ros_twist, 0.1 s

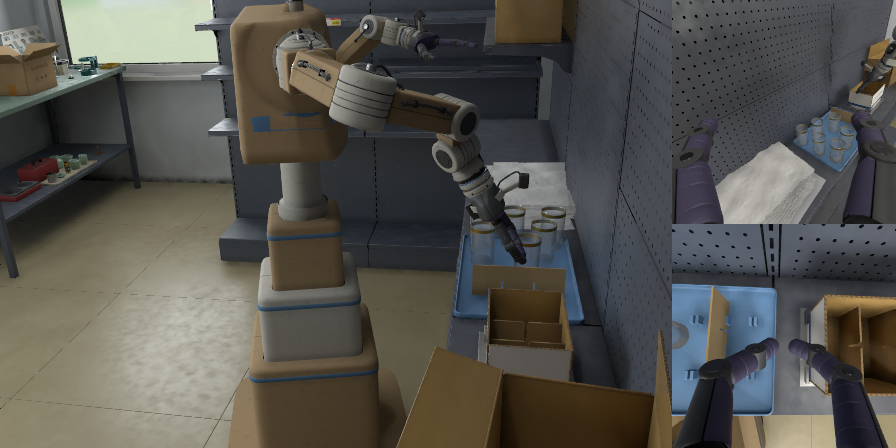R 410 -478 153, 49 -17 -85, -28 -96 3, 8, tips 0 -13 146, 0 12 147. L 420 204 425, 54 -83 -13, -84 -53 -11, 126, tips 0 75 146, 0 -74 147. Base. Camera 30 -1646 723, 3 92 -38, 100 -5 -5

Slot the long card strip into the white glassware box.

right_twist: {linear: {x: 0.077, y: 0.212, z: -0.004}, angular: {x: 0.09, y: 0.04, z: 0.01}}
right_gripper: {position: 0.008}
right_thumb: {thumb_x: 0.000, thumb_y: 0.000, thumb_z: 0.000}
right_index: {index_x: 0.000, index_y: 0.000, index_z: 0.000}
left_twist: {linear: {x: 0.000, y: 0.000, z: 0.000}, angular: {x: 0.00, y: 0.00, z: 0.00}}
left_gripper: {position: 0.126}
left_thumb: {thumb_x: 0.000, thumb_y: 0.000, thumb_z: 0.000}
left_index: {index_x: 0.000, index_y: 0.000, index_z: 0.000}
cmd_vel: {linear: {x: 0.000, y: 0.000}, angular: {z: 0.00}}
